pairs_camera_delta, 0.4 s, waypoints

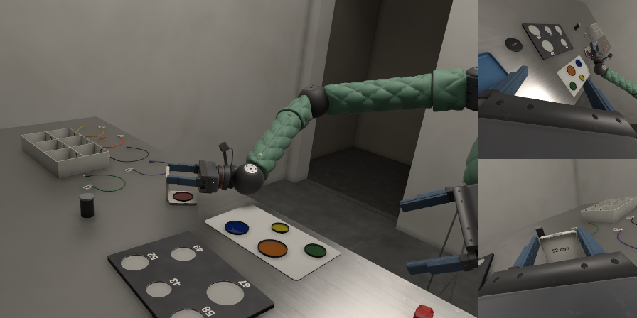R -179 38 1142, -98 -9 -18, -14 -37 92, 74. L 273 119 675, -83 27 49, 19 -69 70, 110. Camera 539, 9 -93 -36

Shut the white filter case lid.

R: position x=+19 y=+5 z=+7 rotation rx=+0.8 ry=+2.0 rz=-4.9 grip=-2 | L: position x=+0 y=+0 z=+0 rotation rx=-0.1 ry=+0.0 rz=+0.0
